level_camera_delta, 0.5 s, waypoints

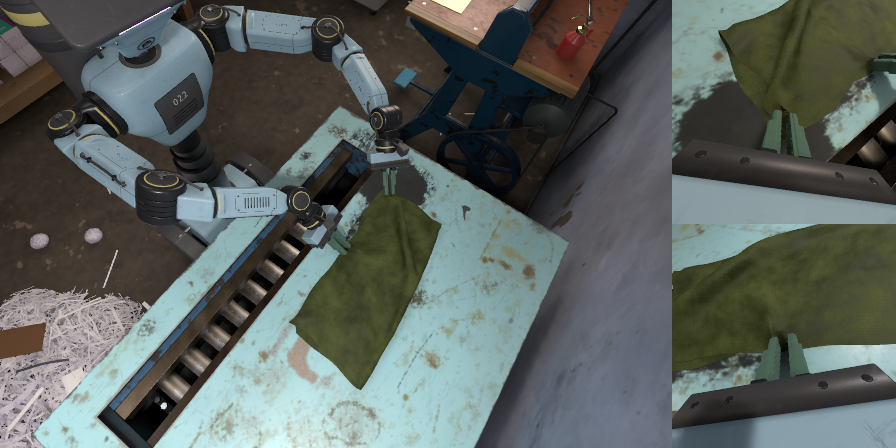R 68 937 340, 63 69 -35, -48 0 -87, 13. L 205 929 523, 14 72 -68, -98 1 -19, 9. Camera 1803, 4 91 40, 100 -5 0

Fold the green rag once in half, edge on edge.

R500506500501500501487 L501501500500500500491
